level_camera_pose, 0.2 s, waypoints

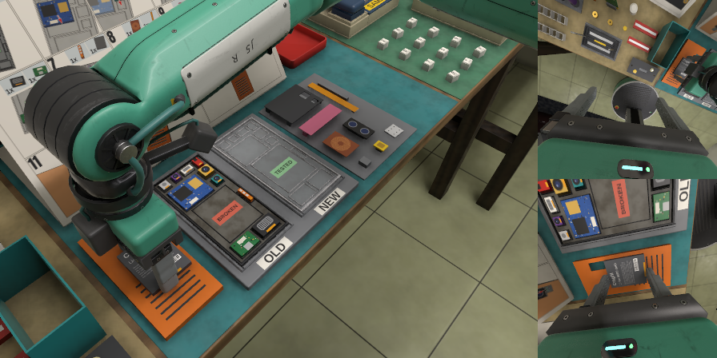R -136 442 250, 1 100 0, 73 -1 -68, 67. L -195 233 46, 0 100 0, 49 0 87, 110. Camera 467, 1 77 64, 100 -1 0
R466610313501600500573499432067 L451558262500600500549500587110

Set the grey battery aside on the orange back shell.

R466611313501600500573499432067
